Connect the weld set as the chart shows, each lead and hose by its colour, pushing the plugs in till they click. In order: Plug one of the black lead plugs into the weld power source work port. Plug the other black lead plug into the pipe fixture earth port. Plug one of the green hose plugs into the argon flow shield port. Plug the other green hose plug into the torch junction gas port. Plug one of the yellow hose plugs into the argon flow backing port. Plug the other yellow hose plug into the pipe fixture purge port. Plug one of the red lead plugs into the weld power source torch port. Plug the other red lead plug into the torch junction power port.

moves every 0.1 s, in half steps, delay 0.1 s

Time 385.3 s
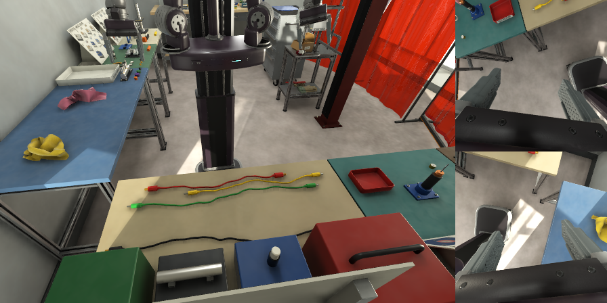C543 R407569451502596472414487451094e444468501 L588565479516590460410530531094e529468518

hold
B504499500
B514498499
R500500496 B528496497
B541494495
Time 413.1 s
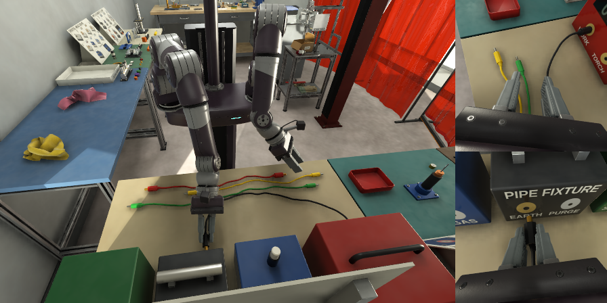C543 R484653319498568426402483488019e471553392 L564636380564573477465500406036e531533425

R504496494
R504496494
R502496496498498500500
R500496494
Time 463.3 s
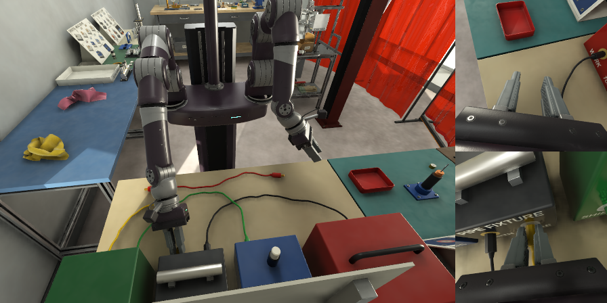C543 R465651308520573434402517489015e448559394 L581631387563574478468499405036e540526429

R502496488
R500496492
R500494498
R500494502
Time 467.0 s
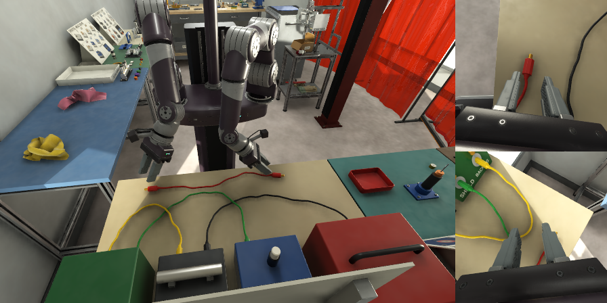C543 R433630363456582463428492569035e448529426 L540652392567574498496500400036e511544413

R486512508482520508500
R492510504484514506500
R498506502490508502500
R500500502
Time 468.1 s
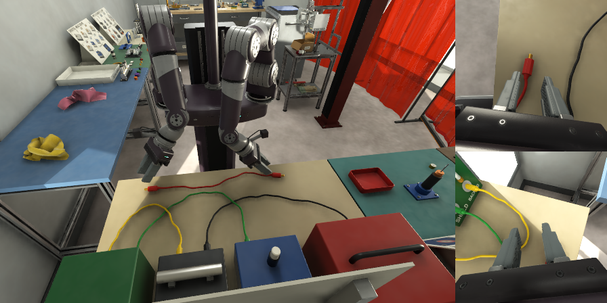C543 R429633365445573460441501581035e450533424 L540652392567574498496500400036e511544413

hold
hold
L516504502500502500496
L530510505500504500500
L538520507500506500500
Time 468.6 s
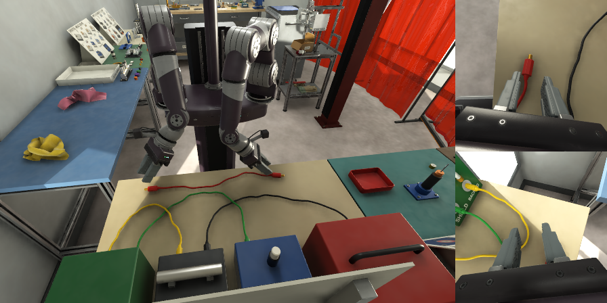C543 R429633365445573460441501581035e450533424 L541653393567574497496500400032e511544412

L540528507500506500500
Re504496492 L532530505e522526502
L518530504498504502500e514528506
R500498502e500500498 L510526504e508524506
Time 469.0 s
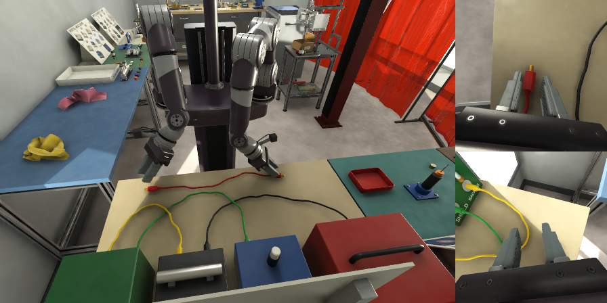C543 R429633365445573460441501581035e450533424 L549657393567574496493501400032e516549411

Re502498494 L504518502e502520502
Re502498492 L502510502e502514504
Re502498494 L500506502e502508506
Le502502504
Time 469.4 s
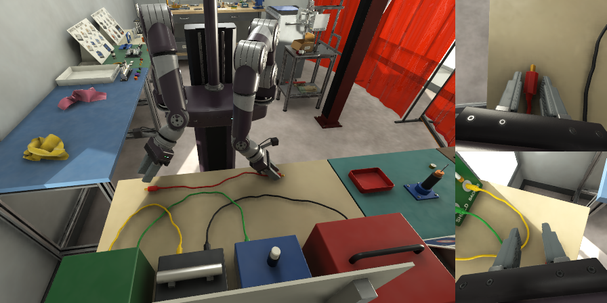C543 R429633365445573460441501581035e450532423 L550663393567574494491500400032e517553412

hold
hold
L500498502500500500468
hold
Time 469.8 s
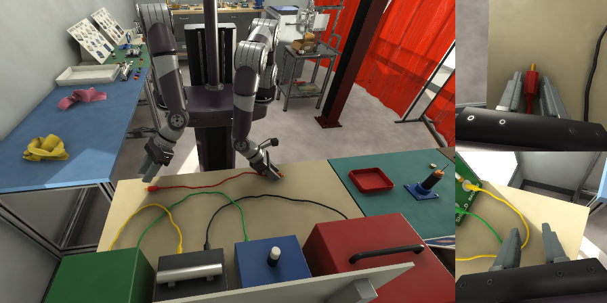C543 R429633365445573460441501581035e450532423 L550663394566574494491500400032e517554412

hold
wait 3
Re500500498 L502484498e506490512
Re500500496 L504468494500504498500e512478524
Re500504504 L506462490502514498500e506486514
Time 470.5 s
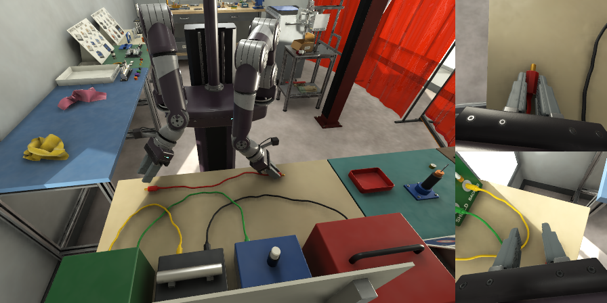C543 R429633364445573460441501581035e450532422 L551661393566574494491500400019e518553413

L506466484502522498500
L511466472502530496500
L515468464502534496500
L519470456504536496500
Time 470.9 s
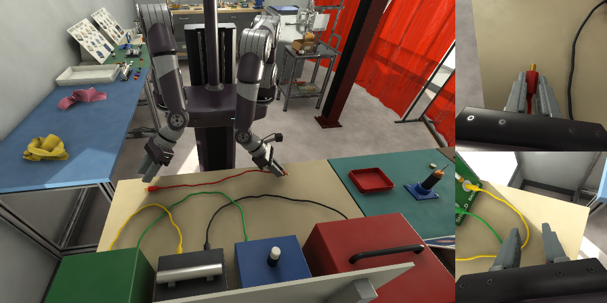C543 R429633365445573460441501581035e450532423 L552655389566574485476502403019e520547417

L521474450504536496500
L523478444502534496500
L523482440502534496500
L525486436502536496500
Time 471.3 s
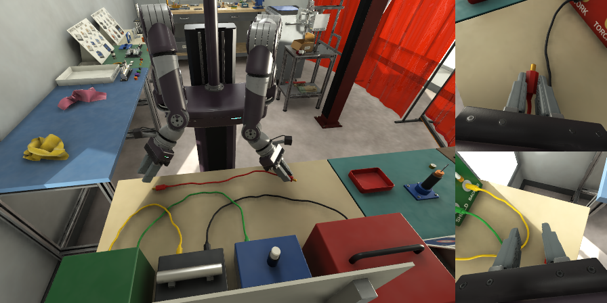C543 R430633365445573460441501581035e450532423 L557649378562573470451505413019e526543419

L525490434502536496500
L525494432502536496500
L525498432502538496500
L523500432502536496500
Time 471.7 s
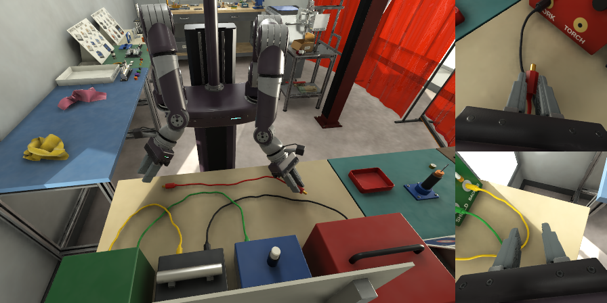C543 R430633365445573460441501581035e450532423 L563648362553572455428510431019e532544417

L523502434502536496500
L521504434502536496500
L519506438502536498500
R500498502 L517508440502538498500
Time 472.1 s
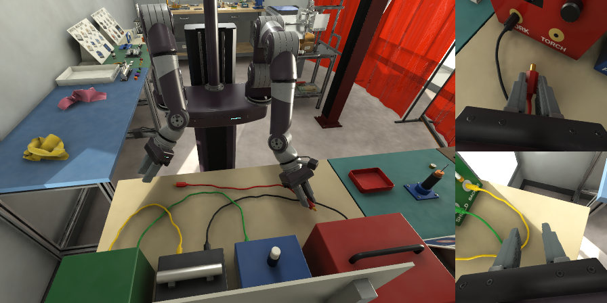C543 R430633364445573460441501581035e450532423 L568649347542572445413514452019e539547415

L513508444502536498500
L511510452502534498500
L507510462502532498500
L505508470502524498500
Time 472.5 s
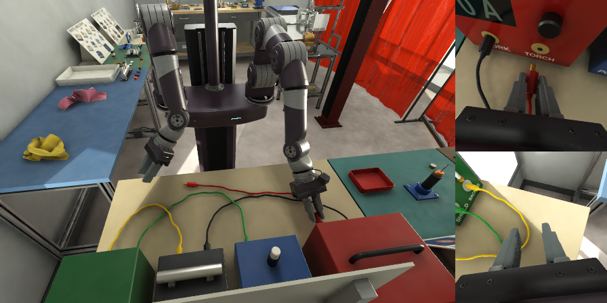C543 R430633364445573460441501581035e450532423 L571651335527573437404516477019e545553413

L502508480500516498500
L500504488
L500500498500502500500
hold
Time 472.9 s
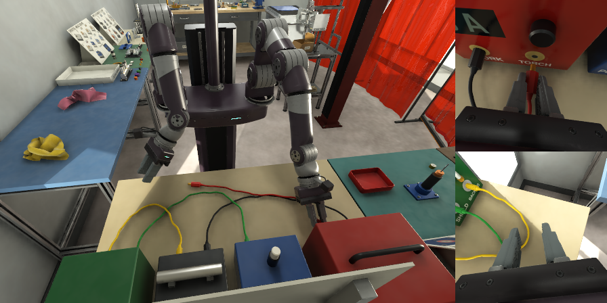C543 R430633364445573460441501581035e450532423 L571653331522573435402517487019e548559413

hold
L498498500
L498498498
L500498496
L500498494
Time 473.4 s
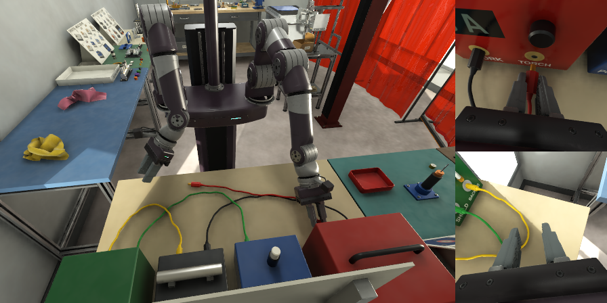C543 R430633364445573460441501581035e450532423 L571653331522573436402517487019e548559413

L500496494
L500496494
L500498494
L500498494
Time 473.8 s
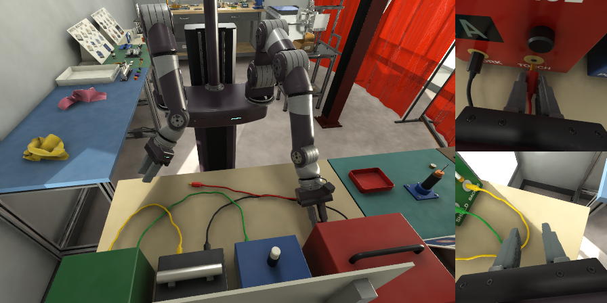C543 R430633364445573460441501581035e450532423 L571653330522573436402517487019e548559411

L500498492
L500498492
L502498492
L502496492
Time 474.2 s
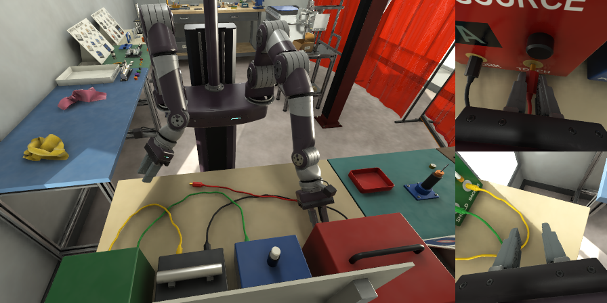C543 R430633364445573460441501581035e450532423 L572653327522573436402517487019e548560410

L500498490
L500498488
L500498486
L500498486
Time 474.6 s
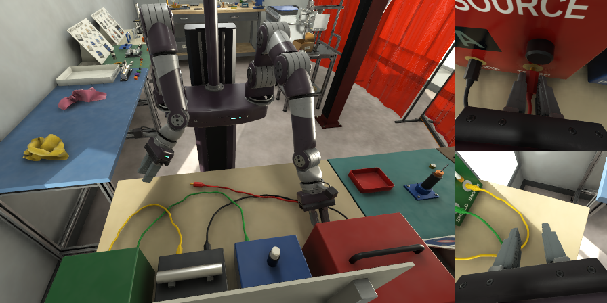C543 R430633365445573460441501581035e450532423 L572653326522574436402517487019e548560408

L502498484
L502498480
L502498478
L502498480
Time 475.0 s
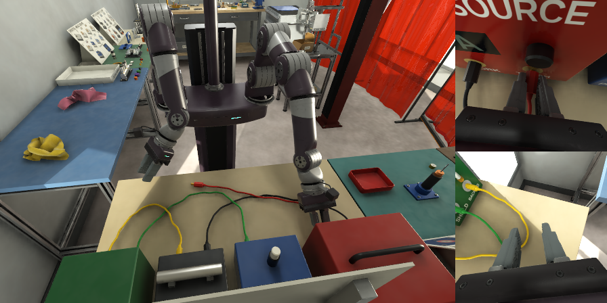C543 R430633365445573459441501581035e450532423 L572653325522574436402517487019e549560406

hold
L500498490
L500498494
L498498500
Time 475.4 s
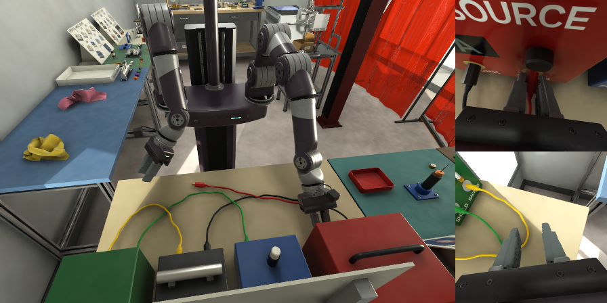C543 R430633365445573460441501581035e450532423 L572653324522574436402517487019e549560406

L498498504
L498498508
hold
hold
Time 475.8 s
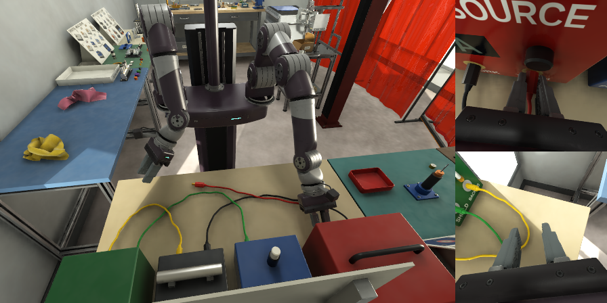C543 R430633364445573460441500581035e450532423 L572653324522573435402517487019e549560408

L498496504500500500500
hold
hold
hold
hold
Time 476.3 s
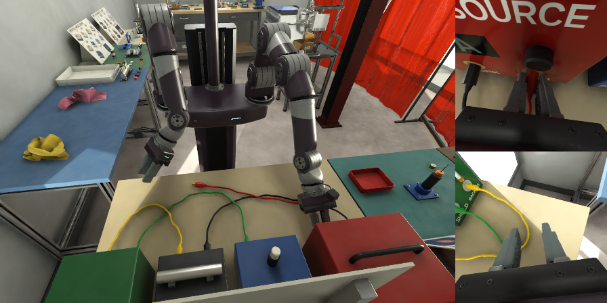C543 R430633364445573460441501581035e450532423 L572653324522573435402517487019e549560408

L500496502
hold
hold
hold
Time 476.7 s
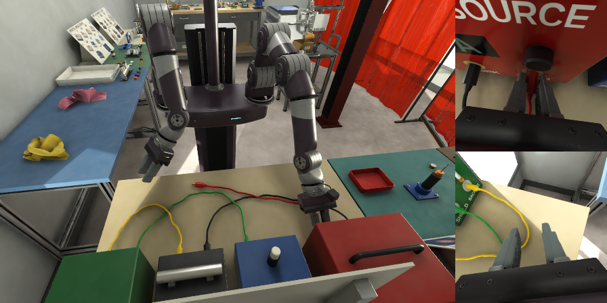C543 R430633365445573460441501581035e450532423 L572653324522573435402517487019e549560407

L500498504500500500517
hold
hold
hold
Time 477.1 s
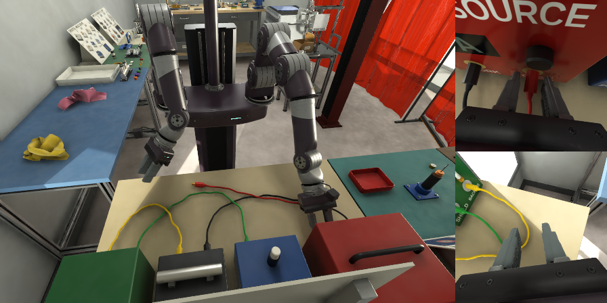C543 R430633365445573460441501581035e450532423 L572653324522573436402517487036e549560408

R506500502500504500500 L498494506
R524500506500510500500 L498482522
R546502513500516500500 L501470542500496500500
R566506519500522500500 L509460556498488502500
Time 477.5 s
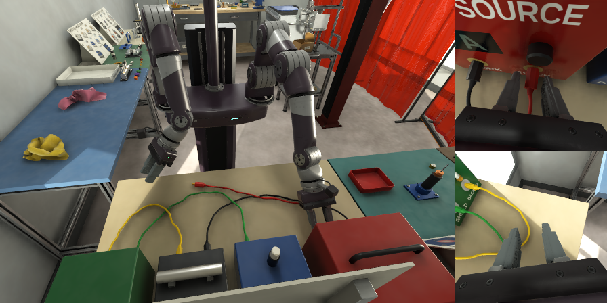C543 R432633365444573462444500583035e452533422 L572652326522573436402517487036e548559409

R584510522500528500500 L519454566496478504500
R594514524500530500500 L527452577496472504500
R600516526502530500500 L534454583496468504500
R602520526502532498500 L540456587496466506500
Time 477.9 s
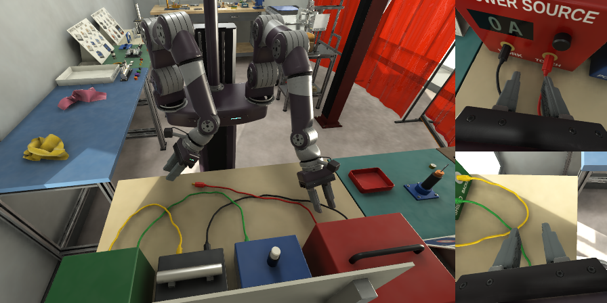C543 R452636370437573475464500593035e464536417 L576641342531572437406514470036e547548419

R602526526500532498500 L544460587498468506500
R598532526500534498500 L546462587498466504500
R588538526500536498500 L548466587498466504500
R570544523500538498500 L550474583496466504500
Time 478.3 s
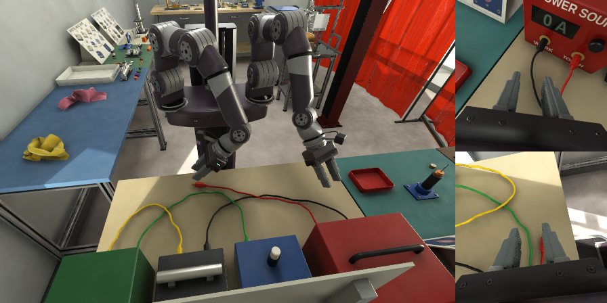C543 R474642375433573491487500599035e479545412 L586633360542571444415509448036e546538431

R548546519500534498500 L550480579496464504500
R522540512500528498500 L547488573496462504500
R504528508500520496500 L543496563496464504500
R498514504 L535506549496464504500
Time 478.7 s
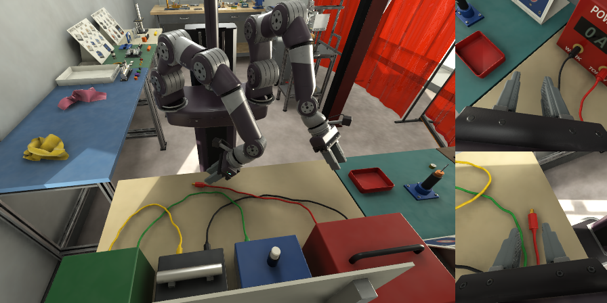C543 R482650379432573506509500600035e487557407 L595629374551571452428504430036e547533439

R498504502500502498500 L527512535498466504500
L518518520498474504500
R498498500 L510516510498482502500
hold
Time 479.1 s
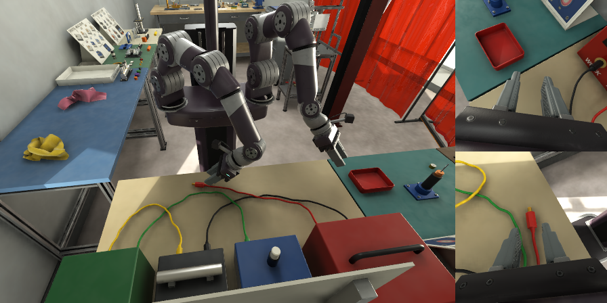C543 R482652379434574509513500599035e487558406 L602633382559572463447500415036e549533437

hold
hold
hold
hold
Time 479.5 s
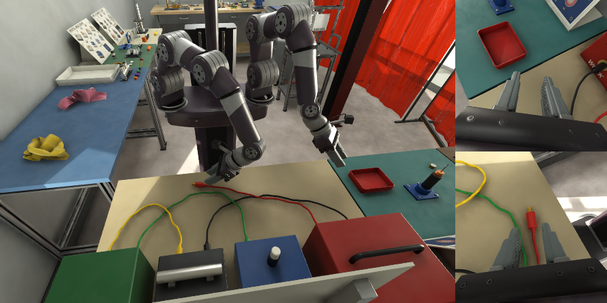C543 R482652379434574509513500599035e487558406 L602633382560572465449500414036e549534435

hold
R496498502
L496496502
hold
hold
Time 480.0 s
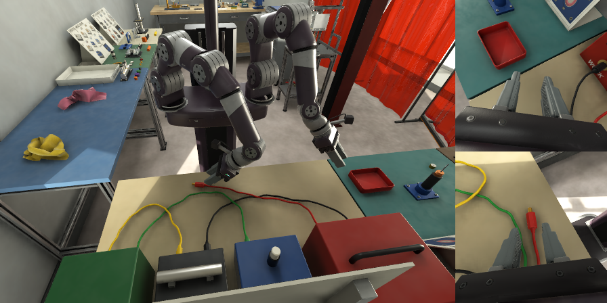C543 R482652379434574509513500599035e487558406 L602633382560572465449500414036e549534435

hold
R484506504500500500491
R470514505
R462522507
R462528509
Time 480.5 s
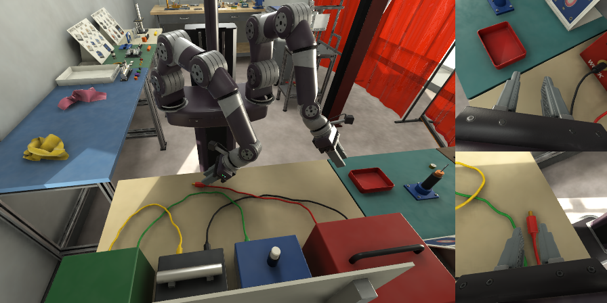C543 R478654379433574509513499599026e486558405 L602633382560572465449500414036e549534435

R470532507498502500500
R480532506
R488526504
R494520502
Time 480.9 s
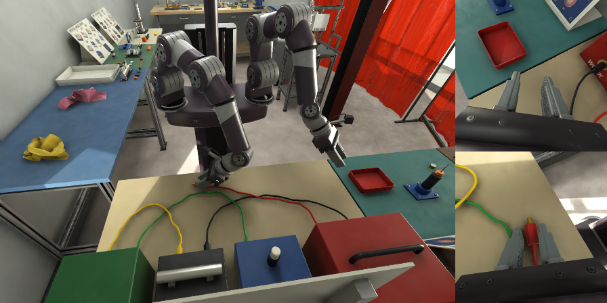C543 R473661380433574509514500599026e485561404 L602633382560572465449500414036e549534435

R496512502
R498504502
hold
R500500502500498498473
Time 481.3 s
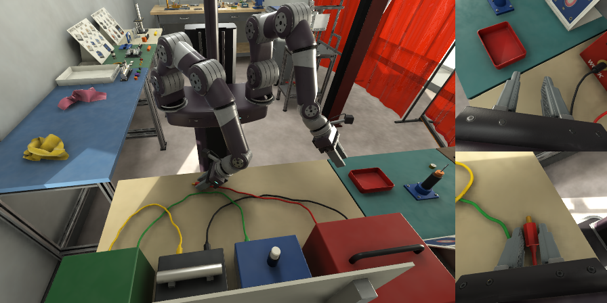C543 R472663380433574509514500599027e485564403 L602633382560572465449500414036e549534435

L498498502
R498500502500500500500
hold
hold
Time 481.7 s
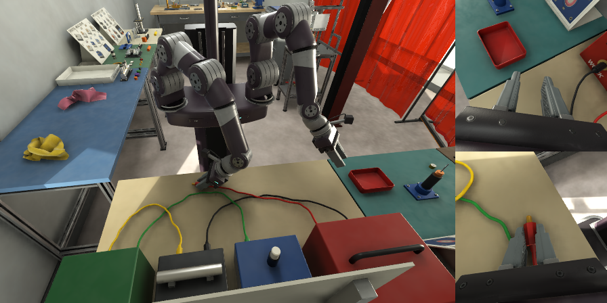C543 R473663380433574509513500599019e485564403 L602633382560572465449500414036e549534435

hold
R500484500
R504470496500496500500
R508466492500486500500
R510470488500476500500
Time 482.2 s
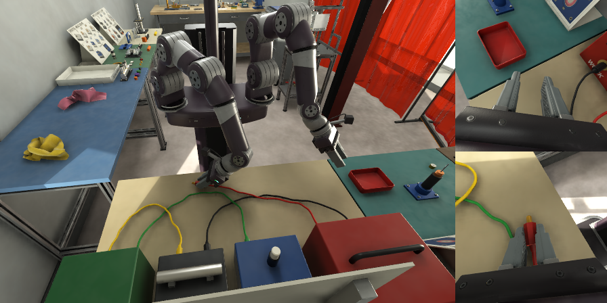C543 R473660380434574508512500599019e485561404 L602633382560572465449500414036e549534435

R516472482500468500500
R522474478500464500500
R531476473500462500500
R535478471500462500500
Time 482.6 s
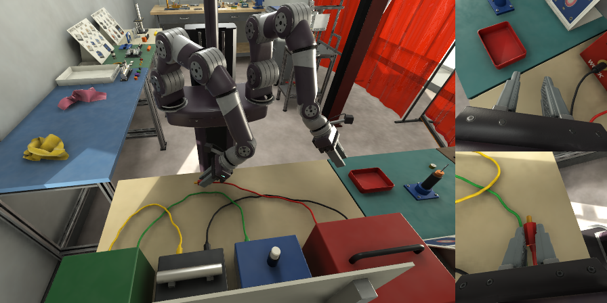C543 R477655376434574493490500599019e486556408 L602633382560572465449500414036e549534435

R539480467500462500500
R543482465500464500500
R545484463500464498500
R547488461500462498500
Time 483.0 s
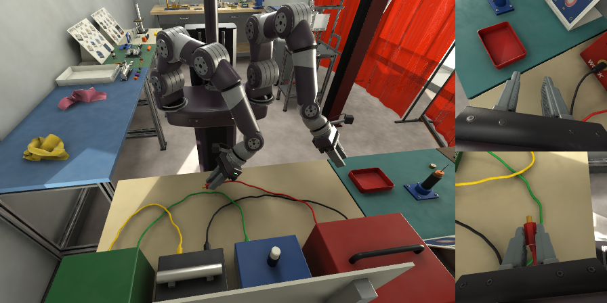C543 R486650369437574476463499593019e488555411 L602633382560572465449500414036e549534435

R551490459498462498500
R553492459498462500500
R553494457500462498500
R553496455500462498500
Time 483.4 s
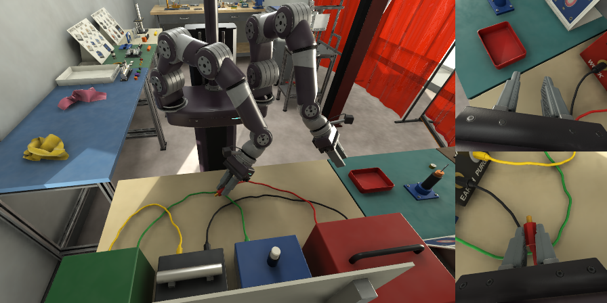C543 R497648360447574459439500579019e490555412 L602633382560572465449500414036e549534435

R555498455500462498500
R555500455498462498500
R555500457498462498500
R551502459500462498500
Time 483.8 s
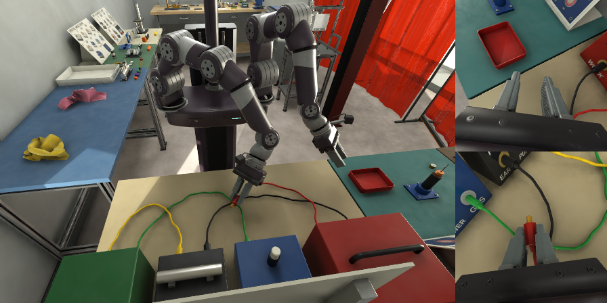C543 R508648351458574448421499562019e492557411 L602633382560572465449500414036e549534435

R551502457500462498500
R547506459500462498500
R545506461500462498500
R543508463500462498500
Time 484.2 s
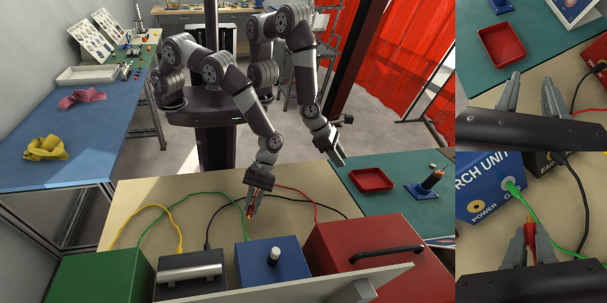C543 R520649340476574438406499535019e493560409 L602633382560572465449500414036e549534436

R539508465500462498500
R533508467500462498500
R527508473500464498500
R520508476500468496500
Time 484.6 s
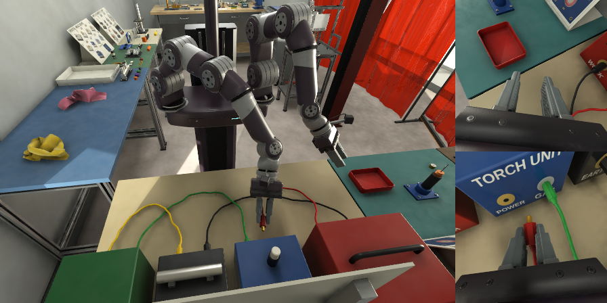C543 R528651333492575434401499511019e493563405 L602633382560572465449500414036e549534436

R514506478500476498500
R508506482500482498500
R502504490
hold
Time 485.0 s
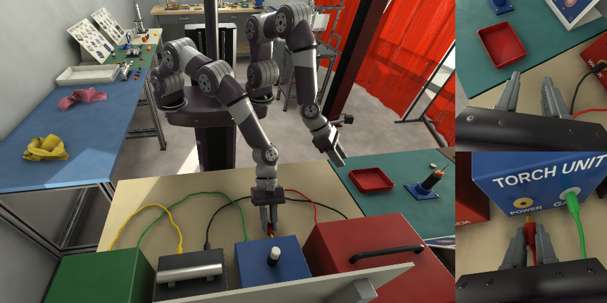C543 R533653327508575434401500488019e491564402 L602633382560572465449500414036e549534436

hold
hold
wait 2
R500496498
R502496494
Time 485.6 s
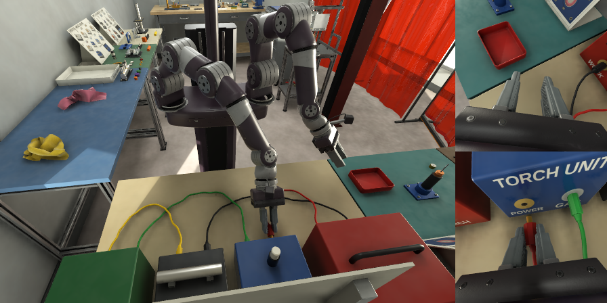C543 R533653327509574434401500487019e490565402 L602633382560572465449500414036e549534436

R502496492
R502494492
R502494494
R502494492
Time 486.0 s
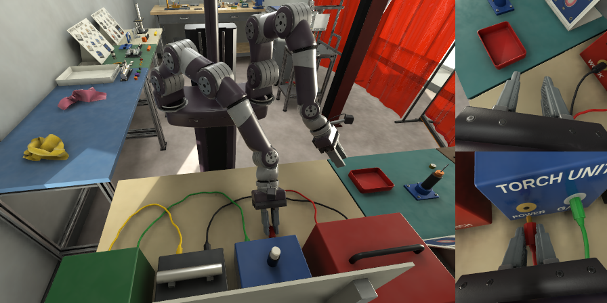C543 R534653325509575434401500487019e491565401 L602633382560572465449500414036e549534436

R500496490
R498498492
R500498492
R500498492
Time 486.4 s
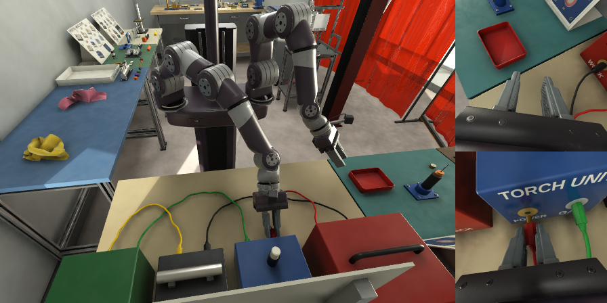C543 R535652323509575434401500487019e491566400 L602633382560572465449500414036e549534436

R498498492
R500496492
R500496492
R498498488
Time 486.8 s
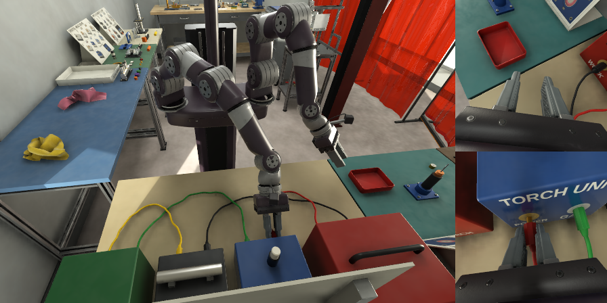C543 R535652321509575434401500487019e492567399 L602633382560572465449500414036e549534436

R498498488
R500498486
R500498486
R500498484
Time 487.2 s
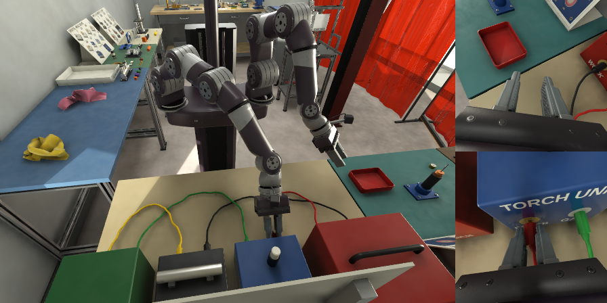C543 R535652319509575434401500487019e492567397 L602633382560572465449500414036e549534435

R500498480
R500498478
R500498480
hold
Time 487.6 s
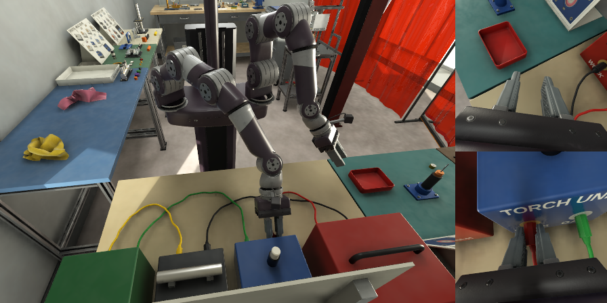C543 R535652318508575435401500487019e492568396 L602633383560572464449500414036e549534436

R498498488
R498498494
R498498498
R498498504
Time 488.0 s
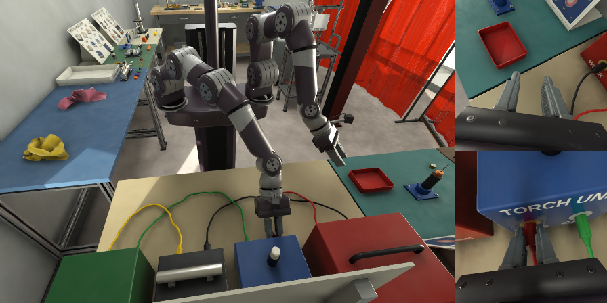C543 R535652318509575434401500487019e492568397 L602633382560572465449500414036e549534435

R496498506
hold
hold
R498496504
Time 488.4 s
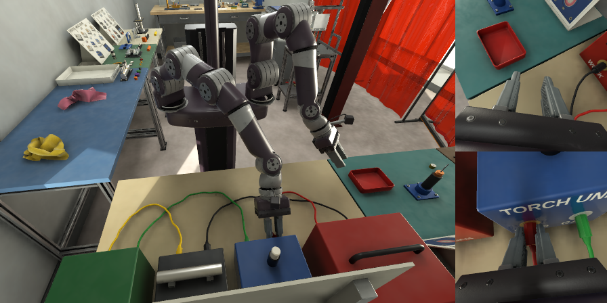C543 R535652318509574434401500487019e492568397 L602633382560572465449500414036e549534435

hold
hold
hold
hold
R498496504500500500517
